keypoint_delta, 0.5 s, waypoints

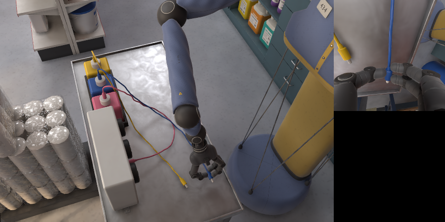R 181 1221 549, 28 94 -20, 90 -19 39, 8, tips 0 -18 160, 15 11 160, -15 14 162. Camera 1275, 0 81 58, 100 0 0

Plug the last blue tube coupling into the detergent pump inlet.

R469467507476502496466506475t500526482i500480489m500477486
